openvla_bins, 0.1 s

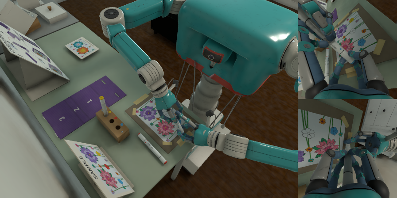R 100 75 762, 44 77 47, 7 49 -87, 10, tips 0 -11 122, 12 0 122, 0 13 123, -11 0 123. L 131 122 787, -72 -15 67, 59 -65 48, 9, tips 0 10 122, 98 0 106, 0 -12 124, -27 0 129. Base. Camera 740, 3 -60 -80

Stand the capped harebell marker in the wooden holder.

126 126 126 128 128 128 0 128 128 128 128 128 128 128 128 128 128 128 128 128 128 128 128 128 128 0 128 128 128 128 128 128 128 128 128 128 128 128 128 128 128
